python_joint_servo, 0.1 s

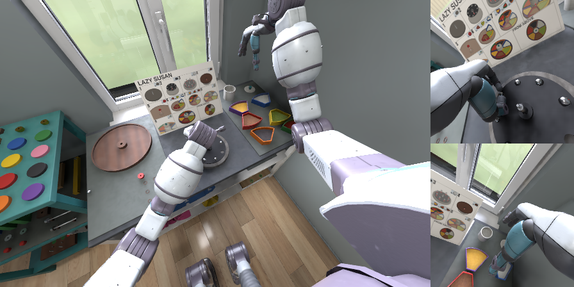R joints 68 32 -1 96 33 -99 4, 808 -437 323, -1 0 -100, 100 0 -1, 119, tips 21 -14 152, 30 130 154, 6 130 155. L joints 48 5 -48 107 -15 -100 59, 628 -81 31, 0 1 -100, -96 -29 0, 4, tips 24 -40 134, 27 -74 135, 8 -54 86. Torso joints 436. Base. Head -22 56. Camera 202 -26 673, 51 -20 -83, -37 -93 0
right.servo_j([1.191, 0.565, -0.009, 1.678, 0.569, -1.730, 0.063])
right.gripper.move(0.119)
right.move_thumb(0.021, -0.014, 0.152)
right.move_index(0.030, 0.130, 0.154)
right.move_middle(0.006, 0.130, 0.155)
left.servo_j([0.830, 0.092, -0.831, 1.867, -0.269, -1.753, 1.034])
left.gripper.move(0.004)
left.move_thumb(0.024, -0.040, 0.134)
left.move_index(0.027, -0.074, 0.135)
left.move_middle(0.008, -0.054, 0.086)
torso.move(0.436)
base.move(0.000, 0.000, 0.000)
head.move(-0.376, 0.986)

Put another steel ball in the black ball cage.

left.servo_j([0.830, 0.092, -0.831, 1.868, -0.268, -1.753, 1.034])
left.gripper.move(0.006)
left.move_thumb(0.024, -0.037, 0.134)
left.move_index(0.026, -0.077, 0.135)
head.move(-0.373, 0.986)
